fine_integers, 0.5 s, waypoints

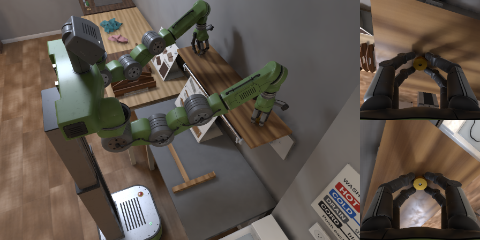R 688 -299 1333, 4 -1 -100, -84 -53 -3, 19, tips 18 -17 147, 18 17 146, -18 17 146, -18 -17 146. L 688 300 1330, 4 0 -100, 20 -98 0, 18, tips 18 17 147, 18 -17 147, -18 -17 147, -18 17 147. Base. Camera 67 -849 2144, 27 62 -74, 92 -39 0
68803,-29926,133317,-27388,15090,-584,1860,1829,-1735,14652,1842,1725,14632,-1842,1742,14648,-1842,-1713,14640,68794,29966,133022,31239,3218,556,1828,1829,1735,14695,1842,-1693,14667,-1842,-1746,14671,-1842,1673,14660,0,0,0

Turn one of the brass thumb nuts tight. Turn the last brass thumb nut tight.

68852,-29889,133269,-29425,10809,-583,1863,1822,-1790,14630,1842,1729,14627,-1842,1775,14664,-1842,-1764,14610,68772,30014,132996,30373,7896,569,1847,1792,1763,14720,1842,-1698,14674,-1842,-1721,14668,-1842,1720,14625,11,4,0
